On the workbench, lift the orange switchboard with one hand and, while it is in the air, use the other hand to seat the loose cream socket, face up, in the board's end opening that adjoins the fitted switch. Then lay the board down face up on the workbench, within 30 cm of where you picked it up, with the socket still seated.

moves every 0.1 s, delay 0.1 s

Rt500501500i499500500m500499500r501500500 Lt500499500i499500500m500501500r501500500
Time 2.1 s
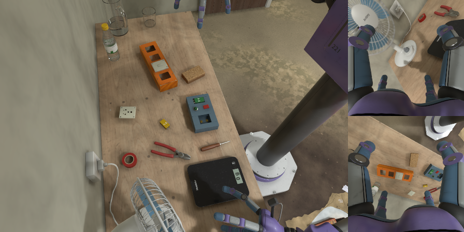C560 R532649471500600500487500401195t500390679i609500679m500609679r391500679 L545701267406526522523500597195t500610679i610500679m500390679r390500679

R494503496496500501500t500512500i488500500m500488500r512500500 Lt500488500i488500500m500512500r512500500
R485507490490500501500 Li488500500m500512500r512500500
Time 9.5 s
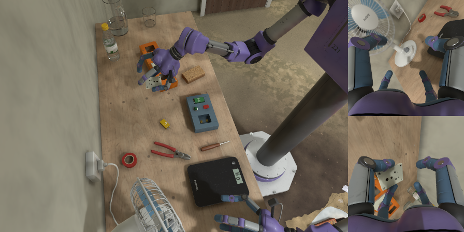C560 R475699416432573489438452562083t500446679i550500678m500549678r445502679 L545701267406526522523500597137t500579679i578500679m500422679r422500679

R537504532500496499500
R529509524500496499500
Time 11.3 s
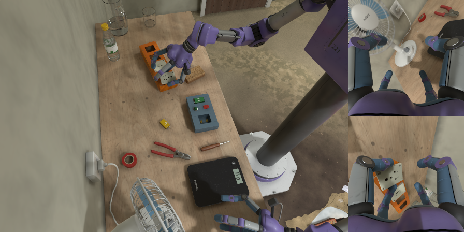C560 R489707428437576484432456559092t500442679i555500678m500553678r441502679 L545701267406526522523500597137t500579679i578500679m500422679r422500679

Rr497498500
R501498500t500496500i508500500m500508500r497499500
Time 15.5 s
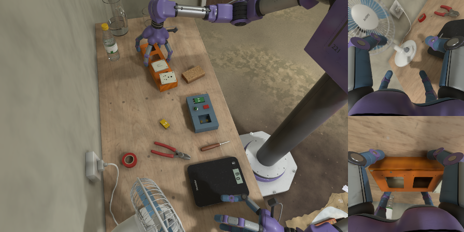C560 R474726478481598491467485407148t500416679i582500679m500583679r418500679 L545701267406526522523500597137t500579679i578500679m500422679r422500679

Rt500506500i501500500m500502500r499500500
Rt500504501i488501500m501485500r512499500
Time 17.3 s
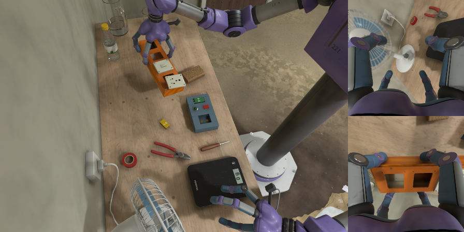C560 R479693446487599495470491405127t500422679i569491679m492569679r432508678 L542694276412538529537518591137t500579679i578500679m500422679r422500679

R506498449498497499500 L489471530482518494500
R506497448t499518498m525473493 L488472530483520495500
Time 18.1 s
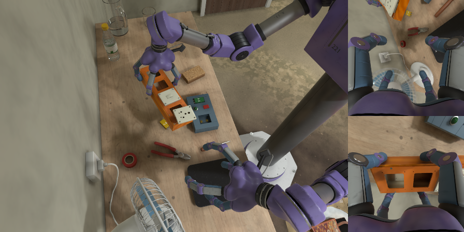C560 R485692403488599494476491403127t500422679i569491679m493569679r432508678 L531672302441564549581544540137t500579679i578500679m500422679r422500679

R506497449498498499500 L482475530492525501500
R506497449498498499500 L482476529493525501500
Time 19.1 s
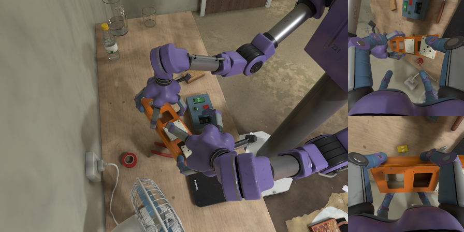C560 R490692367488599492481490402127t500422679i569491679m493569679r432509678 L519656323473571565584550480137t500579679i578500679m500422679r422500679

Rt499518499i470528492 L500500500
Rt499518499 L503504500500499502500
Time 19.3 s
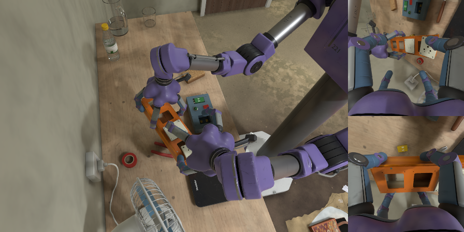C560 R490692367488599492481490402127t500422679i569491679m493569679r432509678 L519656323473571565584550481137t500579679i578500679m500422679r422500679

Rt499518498 L508510502500498506500
Rt499518498r526472494 L509519506499497507500
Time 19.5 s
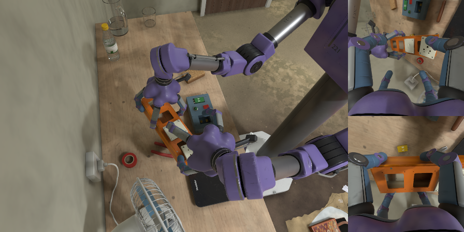C560 R490692367488599492481490402127t500422679i569491679m493569679r432508678 L520657323471570565584552481137t500579679i578500679m500422679r422500679

Rt499518499 L504526511499498505500
Rt499518499 L498528513
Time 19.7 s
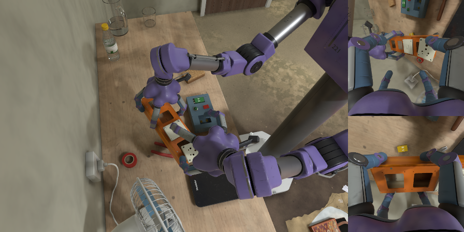C560 R490692367488599492481490402127t500422679i569491679m493569679r432509678 L522661325466569563581556483137t500579679i578500679m500422679r422500679

Rt499518499 L496527511500500501500
Rt499518499 L497523507t500495500i495500500m500505500r505500500
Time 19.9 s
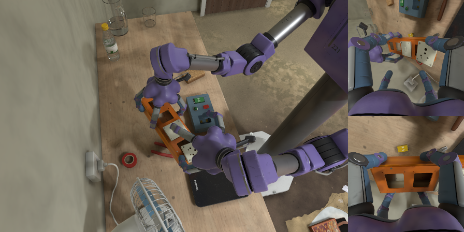C560 R490692367488599492481490402127t500422679i569491679m493569679r432508678 L521667328465569563581557483137t500579679i578500679m500422679r422500679

R500499500t498518499 L498518504
Rt498518499 L499511501
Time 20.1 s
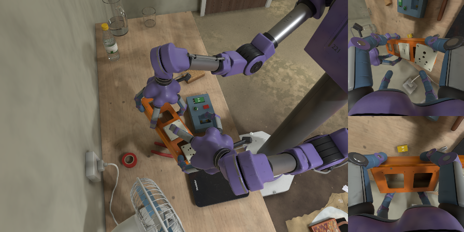C560 R490692367488599492481490402127t500422679i569491679m493569679r432508678 L520672329465569563580557483132t500576679i576500679m500424679r424500679

Rt498518499i471528493 Li497500500m500503500r503500500
Rt498518499 Lt500497500i495500500m500505500r505500500
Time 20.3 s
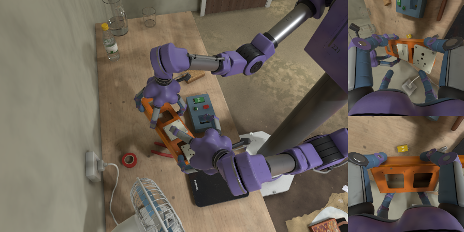C560 R490692367488599492481490402127t500422679i569491679m493569679r432508678 L520674329465569563580557483128t500574679i574500679m500426679r426500679

Rt498518499 Lt500499500i498500500m500502500r502500500
Rt498518499 Lt500496500i495500500m500505500r505500500
Rt498518499 Lt500490500i490500500m500510500r510500500
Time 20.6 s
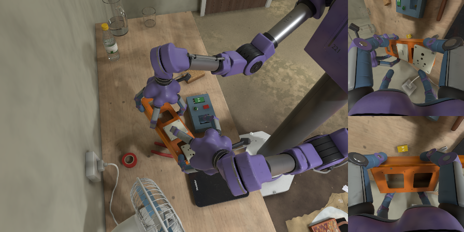C560 R490692367488599492481490402127t500422679i569491679m493569679r432508678 L520674329465569563580557483123t500572679i571500679m500429679r429500679

Rt498518499 Lt500488500i488500500m500512500r512500500
Rt498518499 Lt500488500i489500500m500511500r511500500
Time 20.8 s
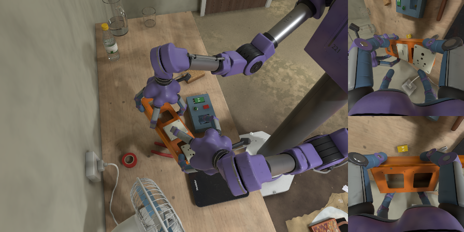C560 R490692367488599492481490402127t500422679i569491679m493569679r432508678 L520674329465569563580557483116t500569679i568500679m500432679r432500679

Rt498518499 Lt500499499i498500499m500502499r503500499
R500499500500500499500t498518499 Lt500500499i500500499m500500499r503503499
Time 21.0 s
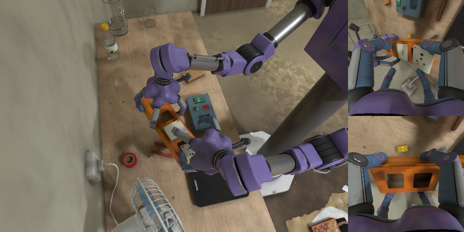C560 R490692367488599492481490402127t500422679i569491679m493569679r432508678 L520674329465569563580557483103t500562679i560500679m500440679r437498679

Rt498518499 L499497501500499500500
Rt498518499 L498492503500498500500t500494500i496500500m500504500r506503500
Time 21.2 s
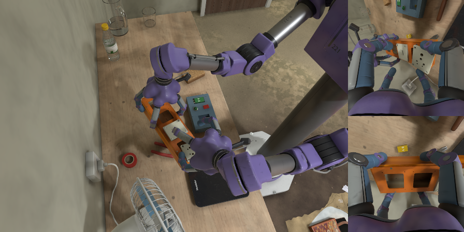C560 R490692367489599492480490402127t500422679i569491679m493569679r432508678 L520674329465569563580557483104t500564679i560500678m500440678r437498679

Rt498518499 L493491508500495499500
Rt498518499r527472494 L487495513499491499500
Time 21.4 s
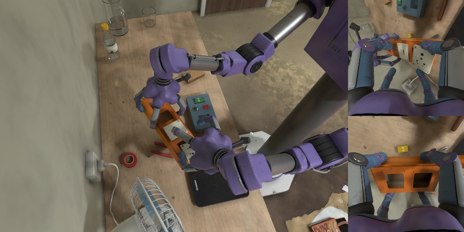C560 R490692367489599493480491402127t500422679i569491679m493569679r432508678 L520672329464569563581557484103t500564679i559500678m500441678r438499679

Rt498518499 L485499516498490499500
Rt498518499 L487500514498491499500
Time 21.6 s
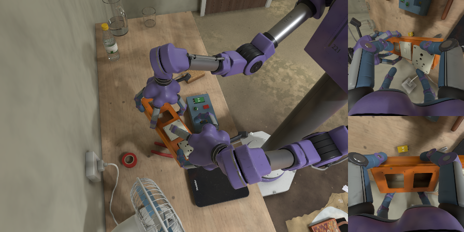C560 R490692367489599493480491402127t500422679i569491679m493569679r432508678 L517671332461569560582556488099t500562679i556500678m500444678r438498679

Rt498518499 L492500509499493500500
Rt498518499
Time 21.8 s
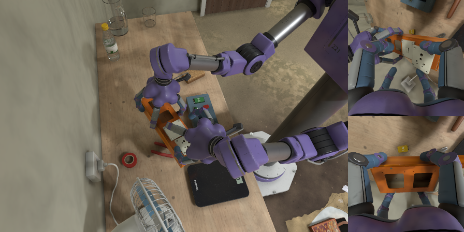C560 R490692367489599493480491402127t500422679i569491679m493569679r432508678 L514671335458571557583555493098t500562679i556500678m500444678r438498680

Rt498518499
Rt498518499
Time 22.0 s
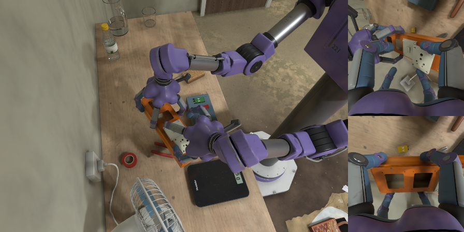C560 R490692367489599493481491402127t500422679i569491679m493569679r432508678 L513671336456571555583555496098t500562679i556500678m500444678r438498680

Rt498518499 L499500500r507504499
Rt498518499
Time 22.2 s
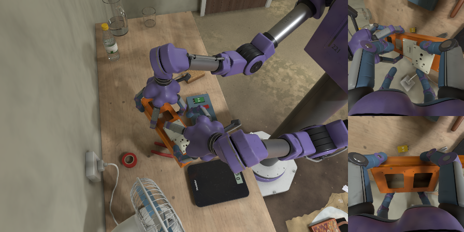C560 R490692367489599493481491402127t500422679i569491679m493569679r432508678 L513671336456571555583555496098t500562679i556500678m500444678r438498680

Rt498518499
Rt498518499 L501500500
Rt498518499 L501503499503500500500
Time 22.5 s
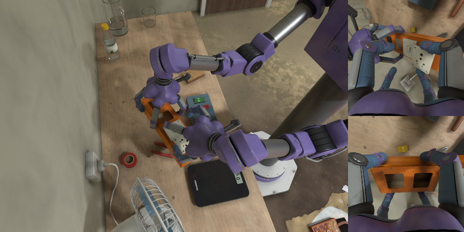C560 R490692367489599493480491402127t500422679i569491679m493569679r432508678 L513671336456571555583555495098t500562679i556500678m500444678r438498679

Rt498518499 L501506498505501501500
Rt498518499 L501510497505501501500
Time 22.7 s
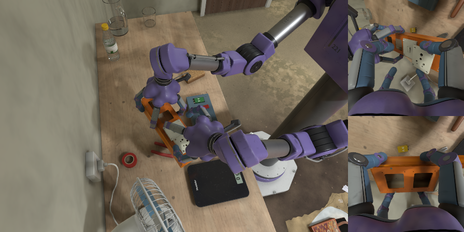C560 R490692367489599493480491402127t500422679i569491679m493569679r432508678 L513672336456570556583556496098t500562679i556500678m500444678r438498679

Rt498518499 L500511499
Rt498518499 L499511500
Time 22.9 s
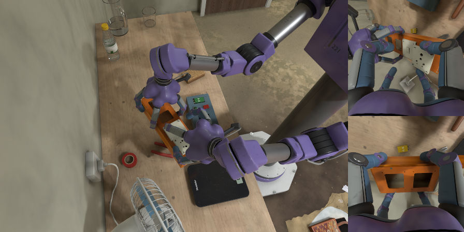C560 R490692367489599493481491402127t500422679i569491679m493569679r432508678 L513673335456567559583556498098t500562679i556500678m500444678r438498679

Rt498518499 L499509500
Rt498518499 L500506500
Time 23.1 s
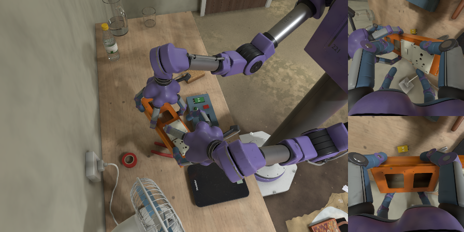C560 R490692367489599493480491402127t500422679i569491679m493569679r432508678 L513676335456567560583556498098t500562679i556500678m500444678r438498679

Rt498518499
Rt498518499
